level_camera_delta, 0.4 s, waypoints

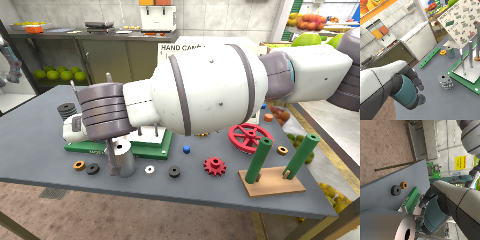R -237 318 365, -1 71 70, -100 -1 0, 23, tips 21 28 153, 22 88 155, 9 55 93. L -534 183 467, -1 100 0, -38 0 -92, 12, tips 21 -41 153, 30 -74 154, 6 -74 154. Base. Head 7 36. Camera 397, 0 59 81, 100 0 0

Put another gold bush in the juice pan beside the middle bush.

R457512453491445497501t500500500i500500500m500499499 L500500500500500500501t500500500i500499500m500500500 B500500500 E501500
